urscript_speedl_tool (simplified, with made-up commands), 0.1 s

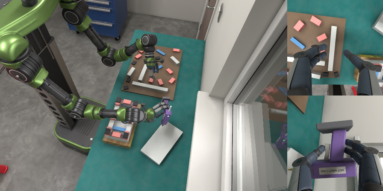R 135 1132 630, 88 16 45, 14 -99 7, 47, tips 0 -34 145, 12 32 147, -12 28 146. L 80 1121 881, 25 96 -10, -23 -4 -97, 42, tips 0 30 146, 12 -29 147, -12 -29 147. Base. Camera 1302, 1 84 54, 100 -1 0

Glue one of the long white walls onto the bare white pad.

right: speedl(in_tool([0.003, 0.001, 0.003, 0.00, 0.00, 0.00]), a=5)
right: rq_move(191)
right: set_thumb([0.000, 0.000, 0.000])
right: set_index([0.000, 0.000, 0.000])
right: set_middle([0.000, 0.000, 0.000])
left: speedl(in_tool([0.000, -0.005, 0.000, 0.00, 0.00, 0.00]), a=5)
left: rq_move(170)
left: set_thumb([0.000, 0.000, 0.000])
left: set_index([0.000, 0.000, 0.000])
left: set_middle([0.000, 0.000, 0.000])
set_base([0.002, 0.050, -0.05])
